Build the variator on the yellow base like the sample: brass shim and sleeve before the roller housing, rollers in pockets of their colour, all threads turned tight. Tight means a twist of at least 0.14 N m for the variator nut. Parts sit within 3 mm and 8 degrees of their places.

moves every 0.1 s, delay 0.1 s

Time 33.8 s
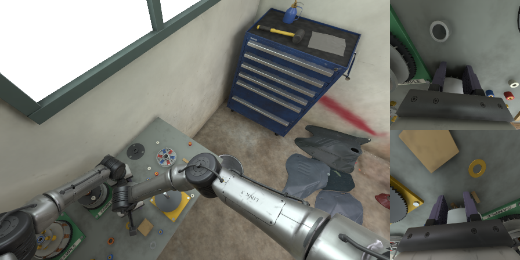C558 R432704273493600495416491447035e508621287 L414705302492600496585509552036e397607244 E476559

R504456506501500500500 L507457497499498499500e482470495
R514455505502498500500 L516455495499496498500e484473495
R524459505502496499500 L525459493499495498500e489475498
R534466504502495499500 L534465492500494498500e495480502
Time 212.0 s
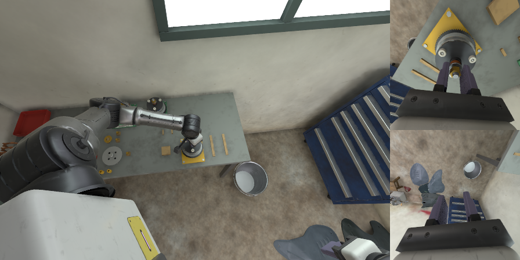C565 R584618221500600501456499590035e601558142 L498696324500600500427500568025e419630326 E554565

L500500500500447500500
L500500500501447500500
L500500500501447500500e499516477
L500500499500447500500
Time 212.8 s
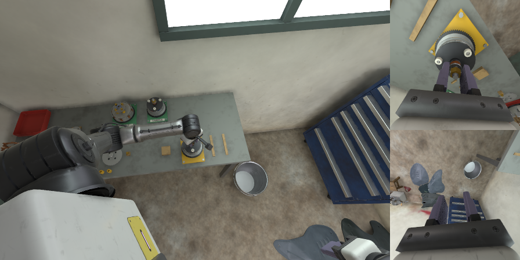C565 R584618221500600501456500590035e601558142 L498696324500600500425500434025e418644307 E554565

L500499500501500500488
hold
hold
hold
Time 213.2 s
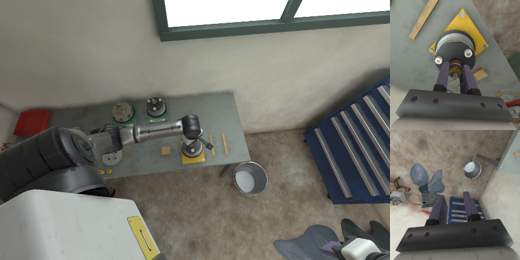C565 R584618221500600501456499590035e601558142 L498696324500600500425500433025e418645307 E554565

hold
hold
L500500501500504500500
L501500501500522500494
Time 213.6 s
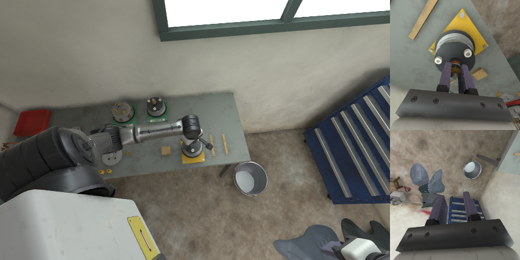C565 R584618221500600501456499590035e601558142 L498696324500600500425500434019e418645307 E554565

L501500501500542500500
L501500501500552500500
L501500501500553500500
L501500501500553500500
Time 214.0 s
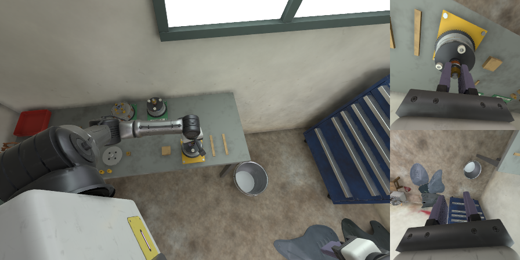C565 R584618221500600501456499590035e601558142 L498696324500600500402500480018e417639315 E554565

L501500501500554500500e503480526
L502500501500554500500
L502500501500553500500
L502500501500554500500
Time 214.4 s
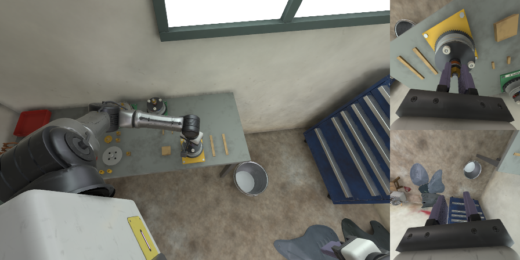C565 R584618221500600501456499590035e601558142 L497696324500600500418500557018e418631325 E554565

L502500501500554500500
L502500501500554500500
L502500500500554500500
L502500500500553500500
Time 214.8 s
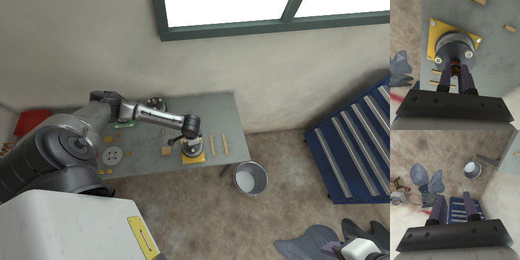C565 R584618221500600501456499590035e601558142 L497696324500600500484500599018e420625332 E554565

L502500500500554500500
L502500500500554500500
L502500500500553500500
L502500499500554500500
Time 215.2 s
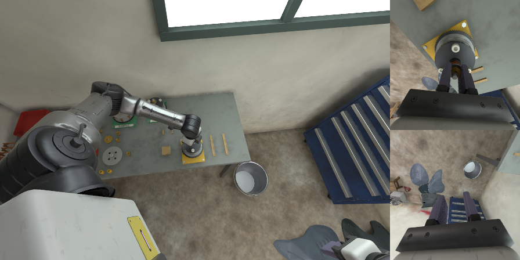C565 R584618221500600501456499590035e601558142 L497696324500600500560500580018e423620337 E554565

L502500499500554500500
L502500499500554500500
L502500499500554500500
L501500499500553500500
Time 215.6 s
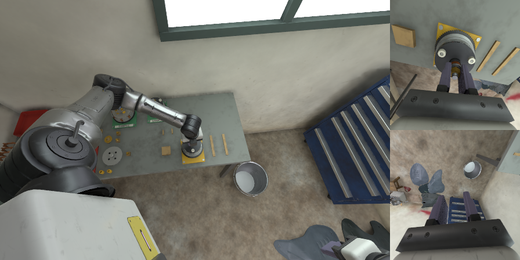C565 R584618221500600501456499590035e601558142 L497696324500600500599500512018e426616341 E554565

L501500499500553500500
L501500499500553500500
L501500499500553500500
L501500499500553500500
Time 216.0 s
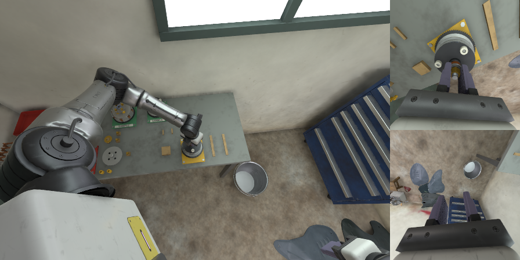C565 R584618221500600501456499590035e601558142 L498696324500600500577500436018e428612344 E554565

L501500499500549500500
L500500500500531500500
hold
L500500500
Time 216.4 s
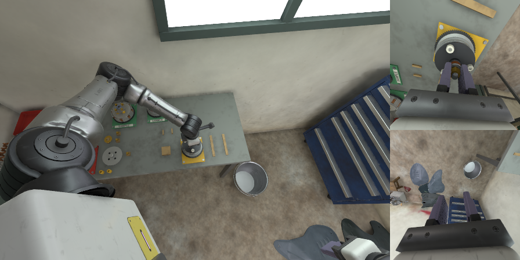C565 R584618221500600501456499590035e601558142 L498696324500600500521500402018e431609346 E554565

hold
L500500500500500500510
L500500500500500500507
hold
hold
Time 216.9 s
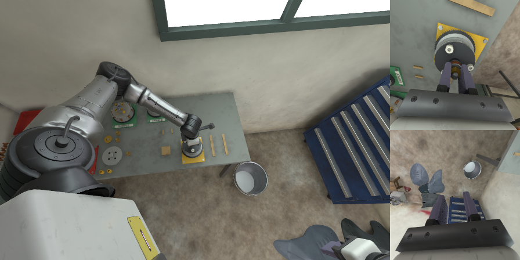C565 R584618221500600501456499590035e601558142 L498696324500600500520500402022e431609346 E554565

L500500500500496500500
L500500500500478500500
L500500500500458500500
L500500500500449500500
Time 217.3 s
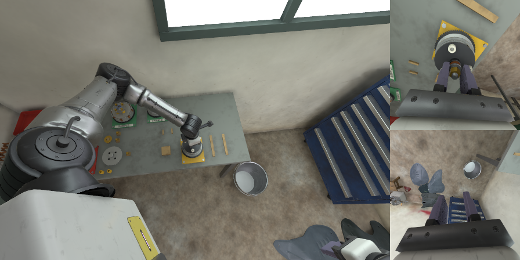C565 R584618221500600501456499590035e601558142 L498696324500600500542500409025e430609345 E554565

L500500500500447500500
L500500500500447500500
L500501500500447500500
L500501499500447500500
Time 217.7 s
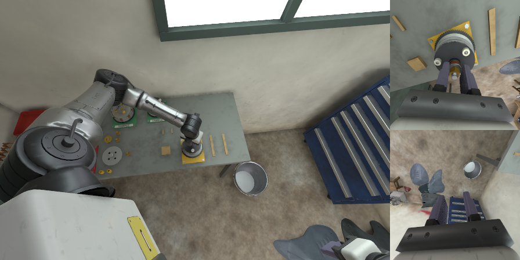C565 R584618221500600501456499590035e601558142 L498696324500600500595500467025e427613343 E554565

L500500499500447500500e496507495
L500500500500447500500
L500500501500447500500
L500500500500448500500
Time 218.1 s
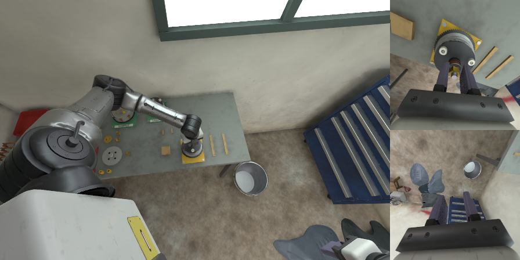C565 R584618222500600501456499590035e601558142 L498696324500600500589500546025e425617340 E554565

L500500500500448500500
L500500500500447500500
L500500500500447500500
L500500500500447500500
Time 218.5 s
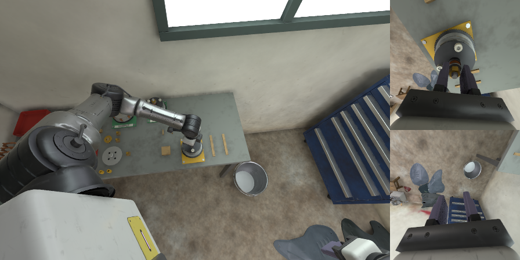C565 R584618221500600501456499590035e601558142 L498696324500600500529500596025e422621336 E554565

L500500500500447500500
L500500500500447500500
L500500500500447500500
L501500499500447500500
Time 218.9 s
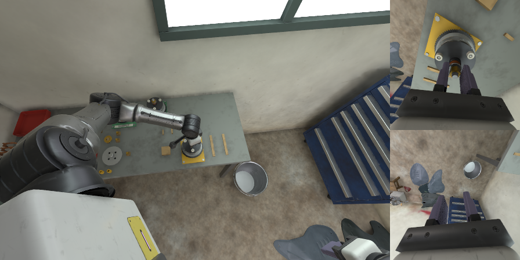C565 R584618221500600501456499590035e601558142 L498696324500600500451500587025e420627330 E554565

L500500500500447500500
L500500500500447500500
L500500500501448500500
L500501500501448500500
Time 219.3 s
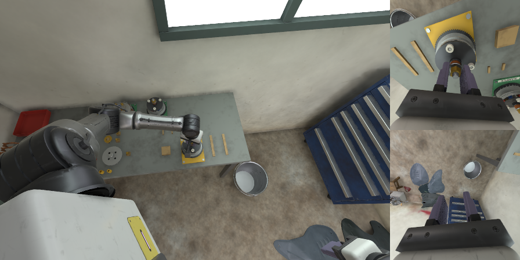C565 R584618221500600501456499590035e601558142 L498696324500600499403500525025e418634323 E554565

L500501500500447500500
L500500500500447500500e501516475
L500500499500451500500
L500500500500470500500
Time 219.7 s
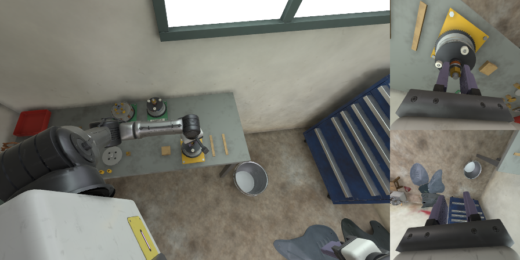C565 R584618221500600501456499590035e601558142 L498696324500600500415500448025e417641312 E554565

L500500500500489500500
hold
L500500500501501500488
hold
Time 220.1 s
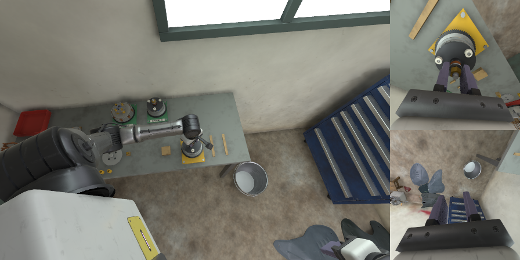C565 R584618221500600501456499590035e601559142 L498697324500600500426500433025e418644307 E554565

hold
hold
hold
hold
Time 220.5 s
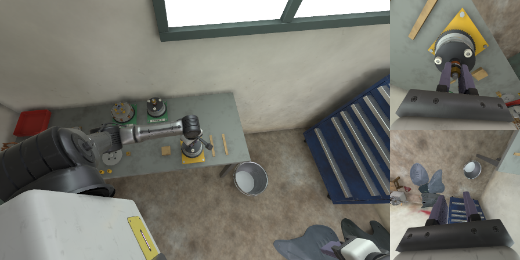C565 R584618221500600501456499590035e601559142 L497697324500600500425500434019e418644307 E554565

L501500500500503500500
L501500500500522500494
L501500500500542500500
L501500500500551500500
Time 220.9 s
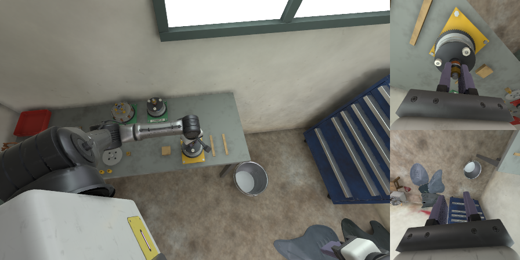C565 R584618221500600501456499590035e601559142 L498697324500600500412500453018e418643309 E554565

L501500500500553500500
L501500500500553500500
L501500500500553500500
L501500500500553500500
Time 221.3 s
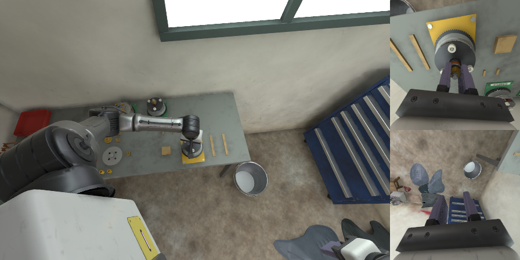C565 R584618221500600501456499590035e601559142 L498697324500600500405500530018e417635320 E554565

L501500500500553500500
L501500500500553500500
L501500500500553500500
L501500500500553500500
